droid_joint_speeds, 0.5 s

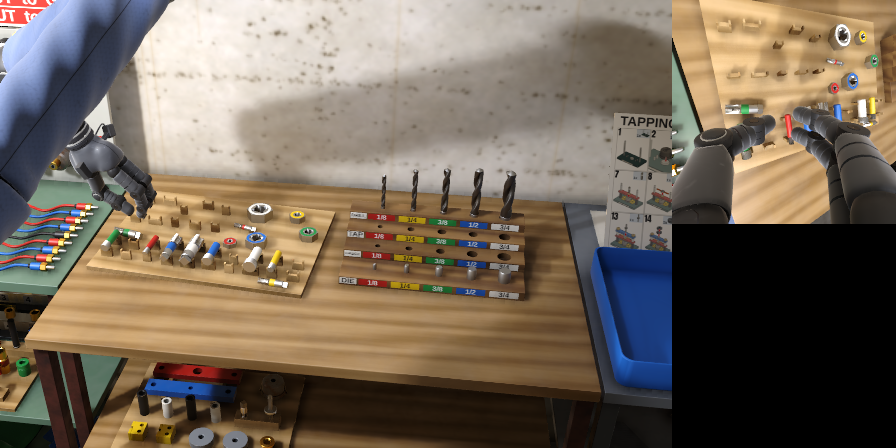R joints -28 124 2 110 -75 2 -87, 531 -762 108, -18 -42 -89, -85 -39 35, 21, tips 0 -23 177, 15 21 178, -15 21 179. Torso joints 662. Base. Camera -827 -118 967, 64 -56 -53, -66 -76 1

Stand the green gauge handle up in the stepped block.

[-0.51, 0.38, 0.16, -0.38, 0.08, 0.71, -0.37, 0.86, 0.000, 0.000, 0.000, 0.000, 0.000, 0.000, 0.000, 0.000, 0.000, 0.001, 0.000, 0.000, 0.000]
